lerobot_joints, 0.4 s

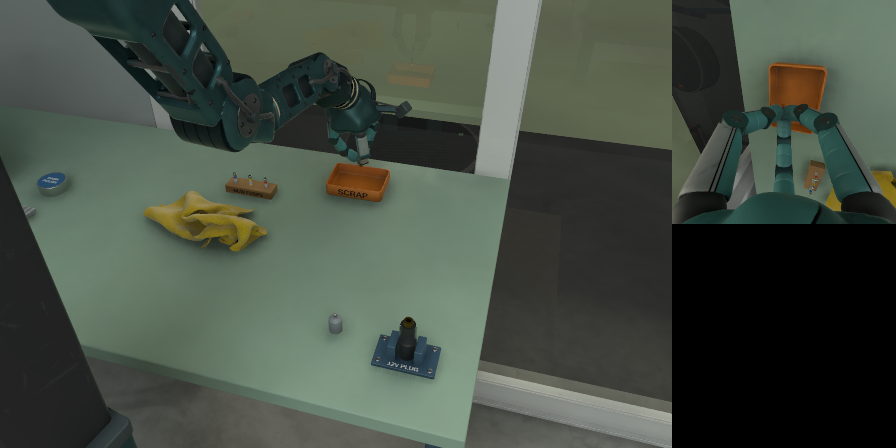R joints -6 25 57 -27 -31 -141, 632 29 73, 25 1 -97, -94 26 -24, 2, tips 0 -10 152, 6 4 153, -9 5 152. Torso joints 833. Base. Camera -250 -445 708, 67 40 -62, 50 -87 -3
{"j1.pos": -5.9, "j2.pos": 24.8, "j3.pos": 56.6, "j4.pos": -26.9, "j5.pos": -31.2, "j6.pos": -141.0, "grip.pos": 1, "thumb_x.pos": 0.0, "thumb_y.pos": -9.9, "thumb_z.pos": 151.7, "index_x.pos": 6.3, "index_y.pos": 3.6, "index_z.pos": 152.6, "middle_x.pos": -8.8, "middle_y.pos": 5.1, "middle_z.pos": 152.1, "t1.pos": 833.3, "forward.pos": 0.0, "left.pos": 0.0, "turn_left.pos": 0.0}

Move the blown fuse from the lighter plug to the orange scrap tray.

{"j1.pos": -5.9, "j2.pos": 29.0, "j3.pos": 41.0, "j4.pos": -40.3, "j5.pos": -21.9, "j6.pos": -126.0, "grip.pos": 0, "thumb_x.pos": 0.0, "thumb_y.pos": -3.9, "thumb_z.pos": 148.7, "index_x.pos": -1.7, "index_y.pos": -2.4, "index_z.pos": 147.6, "middle_x.pos": -0.7, "middle_y.pos": -1.0, "middle_z.pos": 147.1, "t1.pos": 833.3, "forward.pos": 0.1, "left.pos": 0.0, "turn_left.pos": 0.0}
